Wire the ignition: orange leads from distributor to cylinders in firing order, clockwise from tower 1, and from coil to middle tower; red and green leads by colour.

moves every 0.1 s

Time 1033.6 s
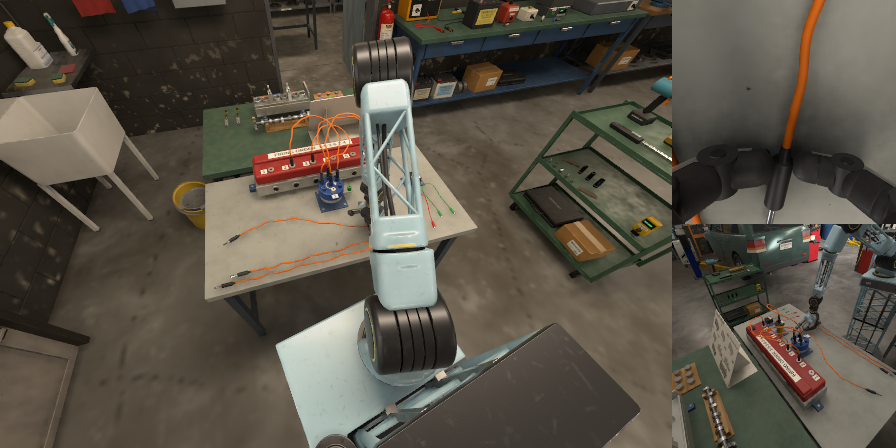C555 R532744420505599510491491599012t500481657i530625657m500516661r470625657e516564385

Rt500512493i500494505m500478485r500493506
Rt500518489i500493506m500471479r500493506
R500494500t500517490i500492506m500473481r500492506
R500482501t500518490i500492506m500472481r500492506e498485491
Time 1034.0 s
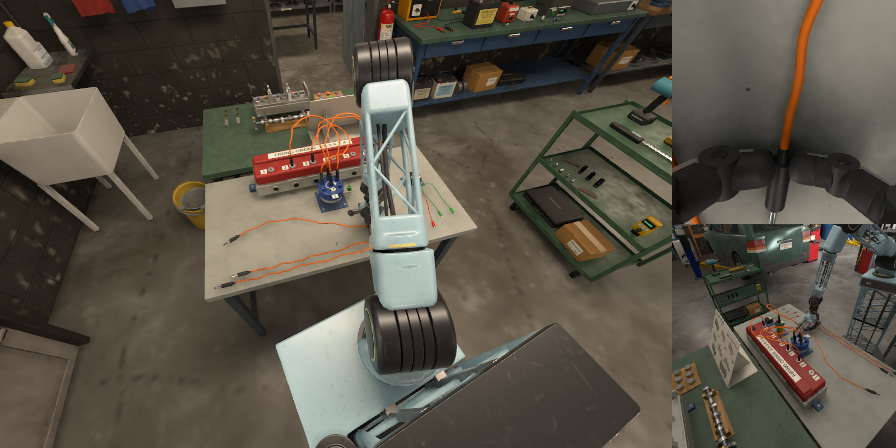C555 R532744420505599510491491599007t500482656i530617663m500513658r470617663e516563385

R499466502501503500500i500492506r500492506e485473482
R498452504500507500500i500492505r500492505e468466473
R494442507500511501500i500492505r500492505
R490437512499516503500i500492505r500492505
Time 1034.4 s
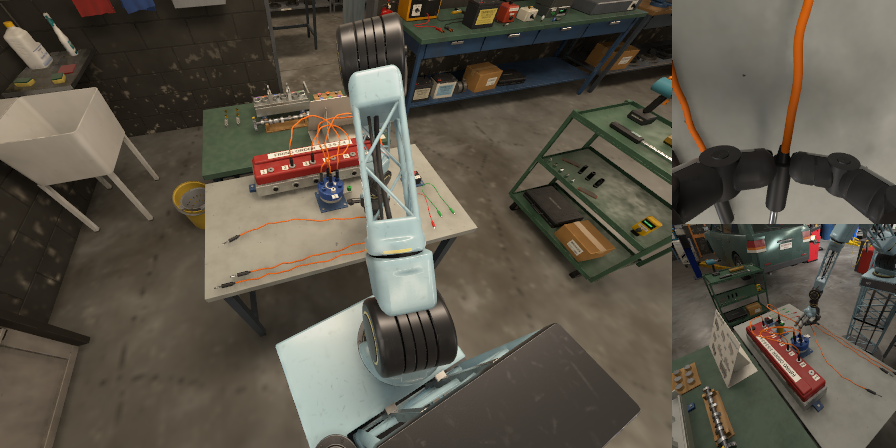C555 R531727421505599510499490600007t500483656i530607670m500513659r470607670e507551375

R486434517499519507500i500492505r500492505e465468464
R482435524499519514500i500491504e495468469
R481436529501519520500e522469475
R481439535504518524500i500495502r500499500e535472479
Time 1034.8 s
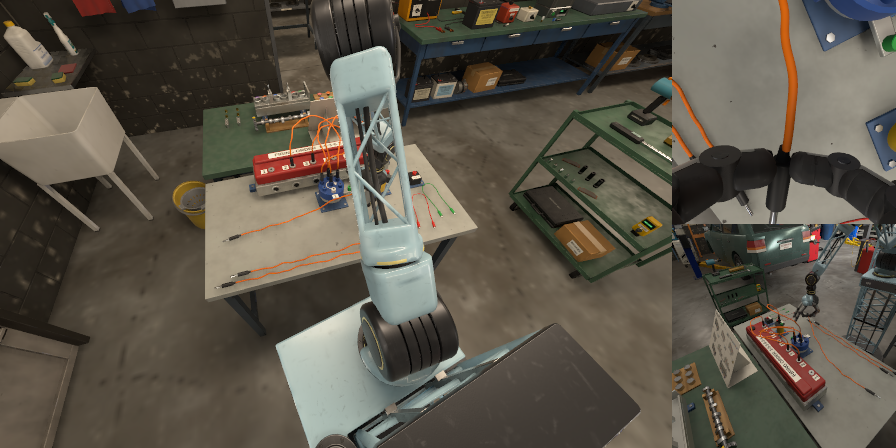C555 R524701430491599510526493596007t500483656i530597675m500513659r470599675e502538363

R478443539506517526500e539477483
R475447541508516527500r500499500e540483487
R475450545510516527500r500497501e538488491
R474454548513516527500e535493495
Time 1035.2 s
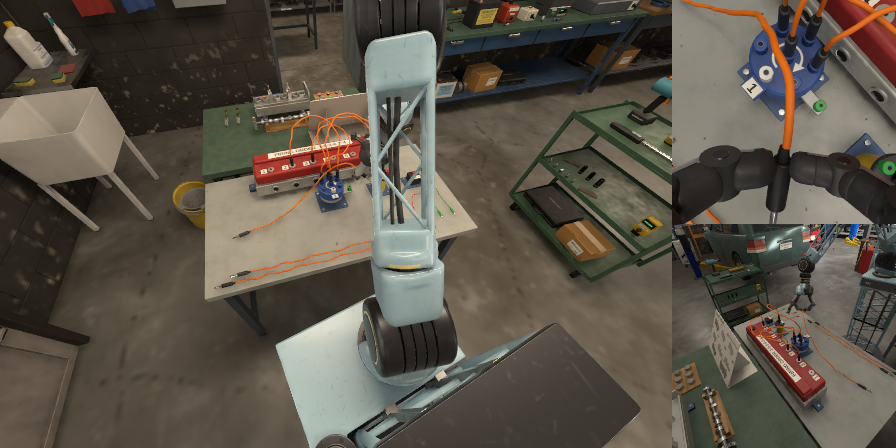C555 R514680446462589525549497587007t500483656i530595676m500513659r470597675e516530357

R473459550514515526500e532499501
R474466551516514525500e528504507
R475471550517513524500
R475480548517512523500
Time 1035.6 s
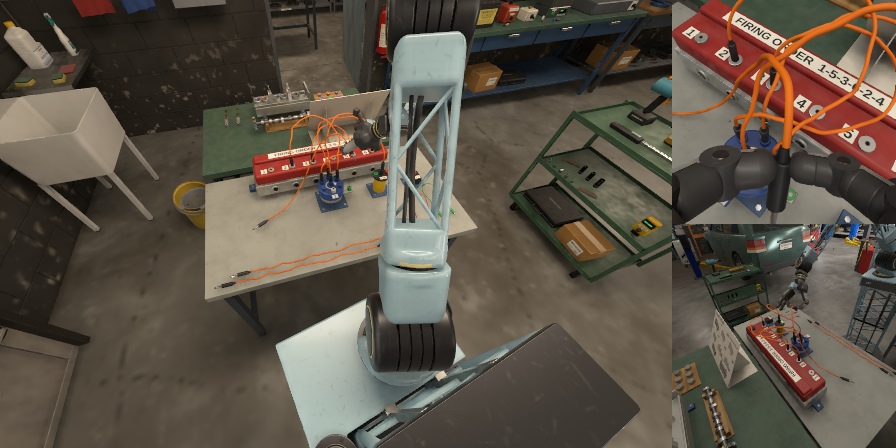C555 R502665466443566549565500576007t500483656i530595676m500513659r470596676e526531358

R476486547517510522500
R478494546518508521500
R481503544518506520500
R482511541518504520500t500518490m500470480r500499501
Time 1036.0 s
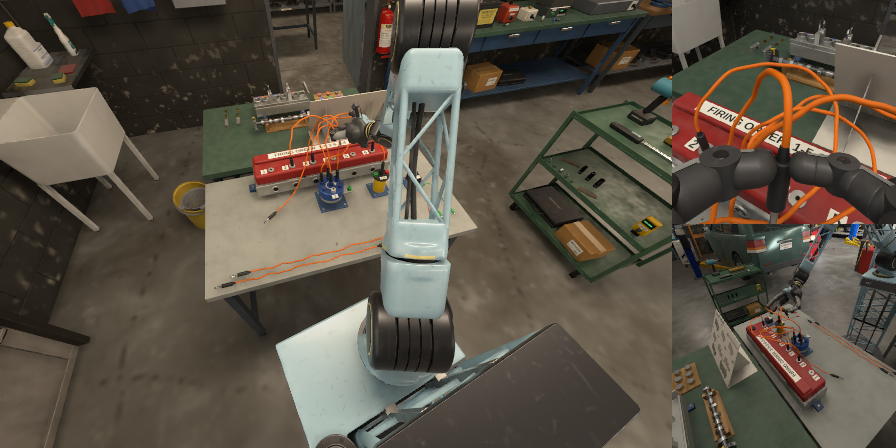C555 R493661484435536567572503569007t500483656i530595676m500513659r470596676e530543370

R487521535517502517500
R491532527514502514500
R494540520512502512500
R495543515509501510500t500519489m500469478
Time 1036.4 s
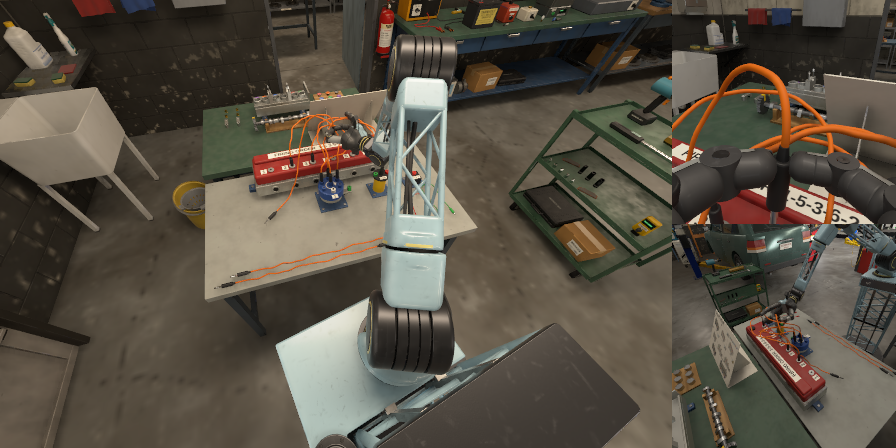C555 R488671496432510572573505568007t500483657i530595676m500513660r470595677e535565386

R499547509e513554525
R501543504
R502535500
R501522499
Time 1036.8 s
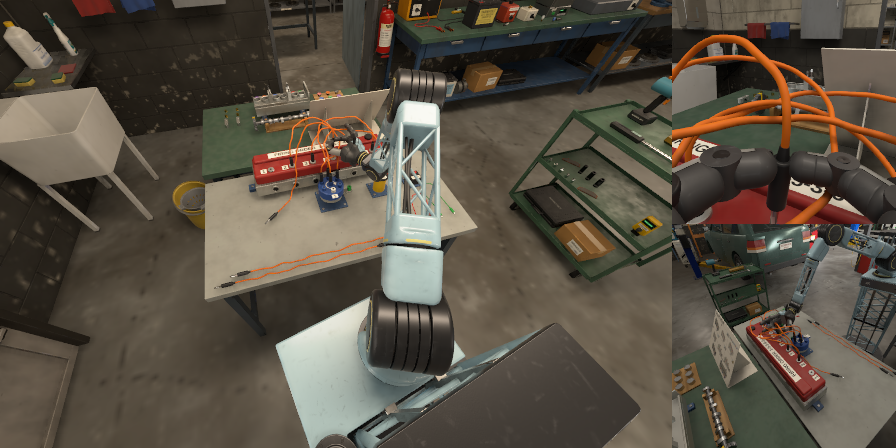C555 R488687499431504573573505568007t500483657i530595676m500513660r470595677e538582394

R501512499
hold
hold
hold
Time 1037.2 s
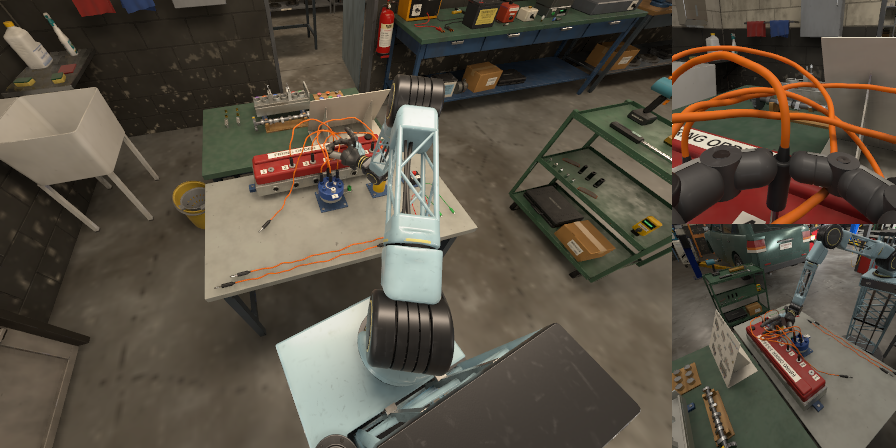C555 R489690499431504573573506568007t500483657i530595676m500513660r470595677e539585395

hold
hold
hold
hold
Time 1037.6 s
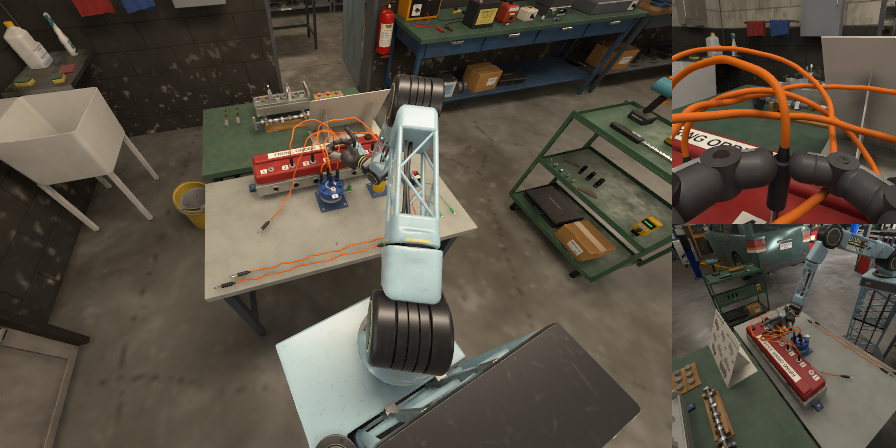C555 R489690499432504573573506568007t500483657i530595676m500513660r470595677e539584395

hold
hold
Ri500512494r500513492
Ri500519489r500519489
Ri500518489r500518489
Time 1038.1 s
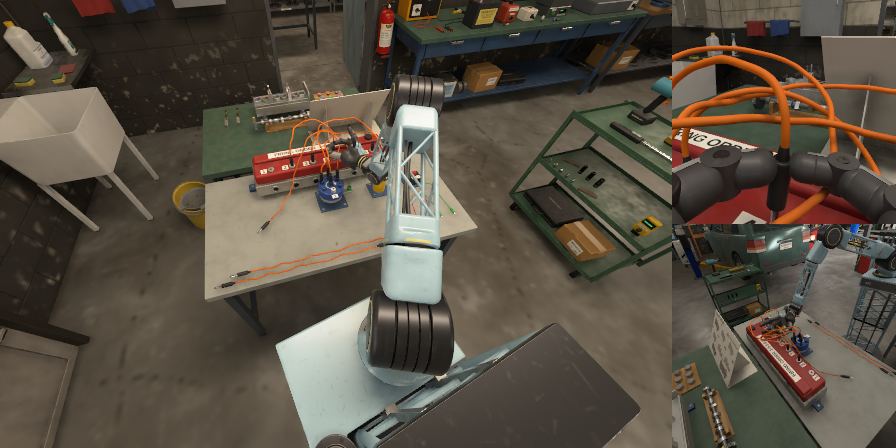C555 R489690499432504573573506568007t500483657i530608669m500513660r470609669e539584395

Ri500517488r500517487
Ri500513490r500515488
Ri500510492
Ri500506495
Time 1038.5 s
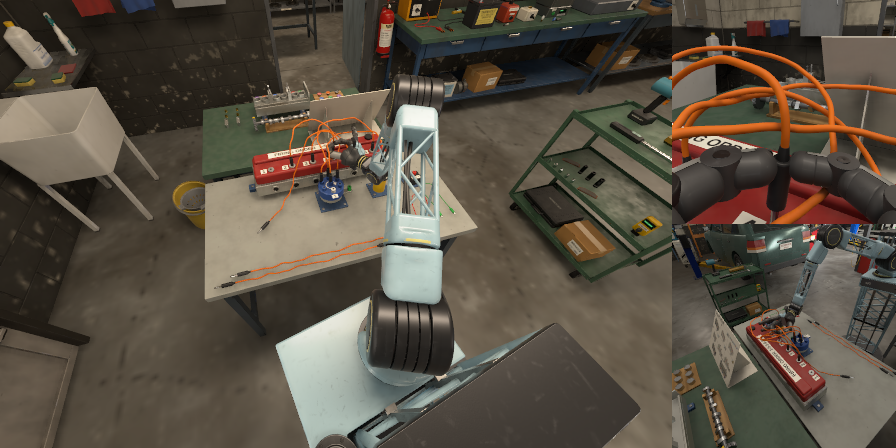C555 R489690499432504573573506568007t500483657i530624658m500513660r470626656e539584395

hold
hold
R500500499501501500500
R499500498503501498500
R499500498504500496500
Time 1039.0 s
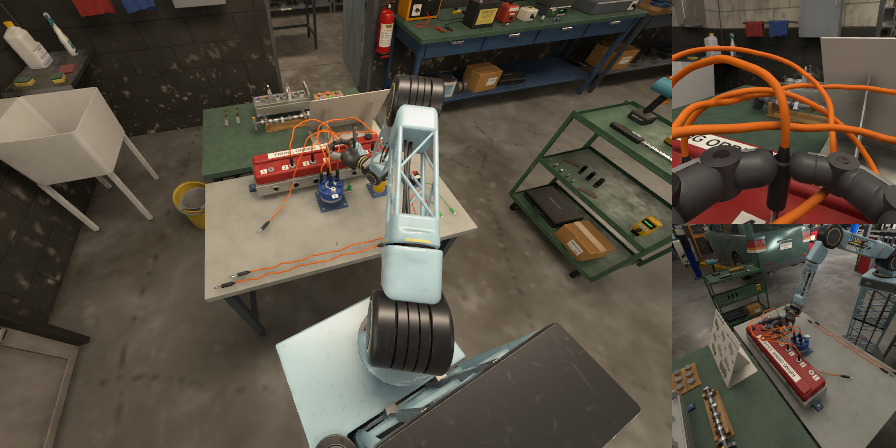C555 R488690498432503573573504568007t500483657i530625656m500513660r470627655e538584395

R499500498504500495500
R500501498504500495500
R500501497504500496500
R500502498504500497500
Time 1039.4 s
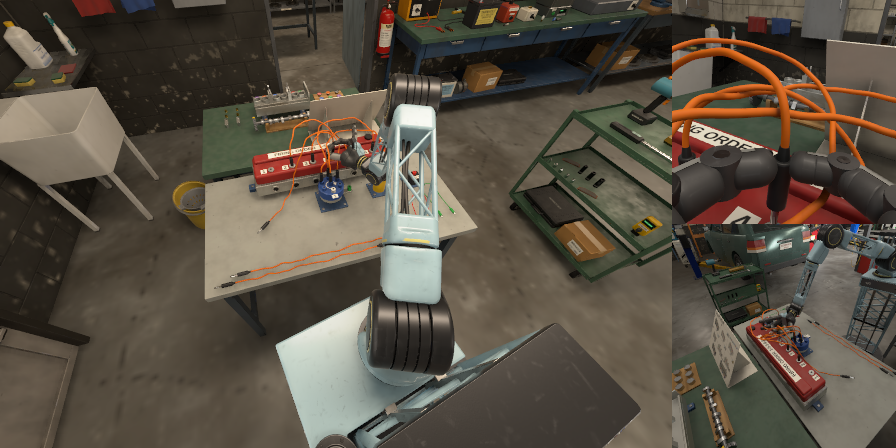C555 R488690498432504573573495568007t500483657i530625656m500513660r470627655e537584395

R499504499
R498506500
R498507500
R498507500500501500500
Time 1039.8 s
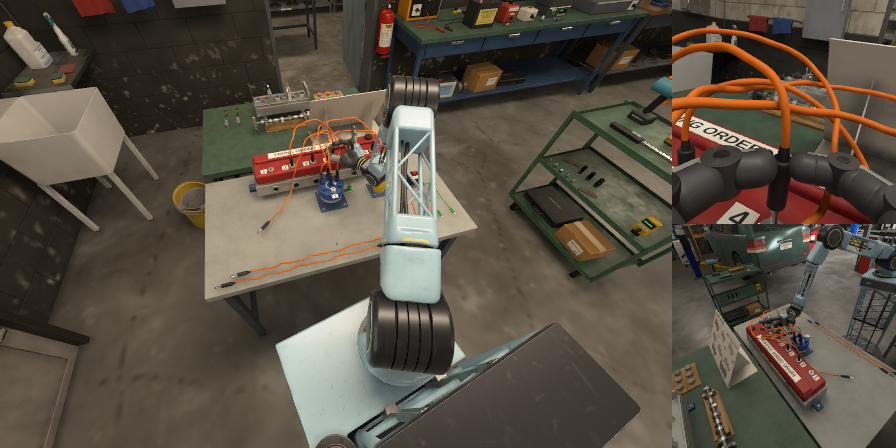C555 R488692498432504573573493568007t500483657i530625656m500513660r470627655e537585395

R499506499497501497500
R500506499494501494500
R500505498491502491500
R500505498489502489500
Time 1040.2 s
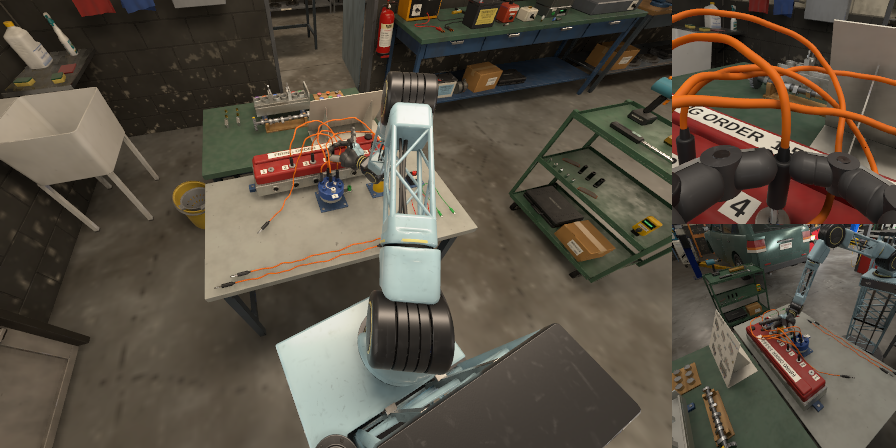C555 R488694498433515573573493568007t500483657i530625656m500513660r470627655e534581394

R500505498487502488500
R500505499487502487500
R501506499487502488500
R501508499491502491500
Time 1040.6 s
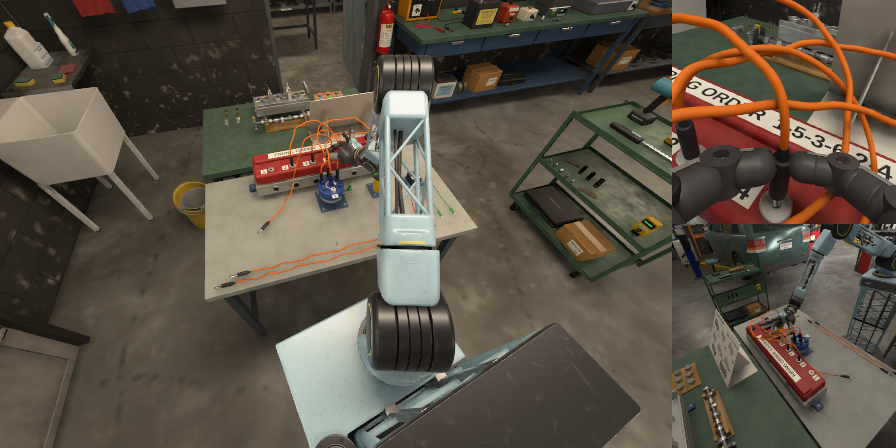C555 R488695498438537570573493568007t500482658i530625656m500513660r470627655e528571390

R501510499496501496500
R500510500
R500510500500500500500
R500512500
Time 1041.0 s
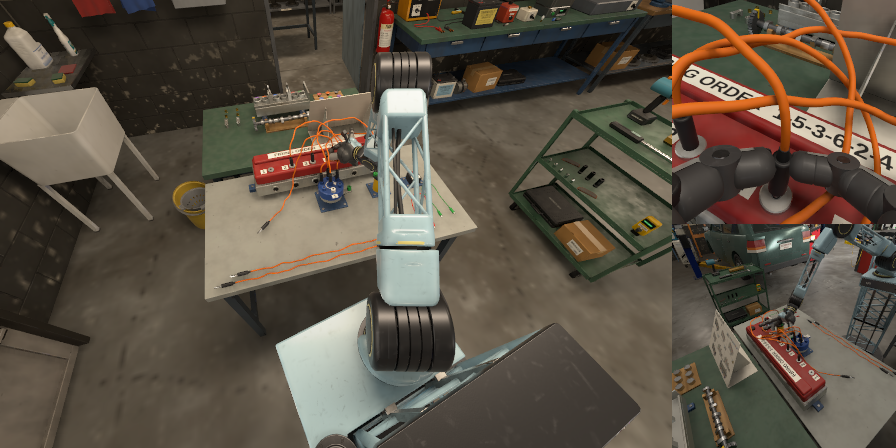C555 R488697498440540569573493568008t500482658i530625656m500513660r470627655e527571390

R500514500
R500515500500500500500
R499513500
R499515500
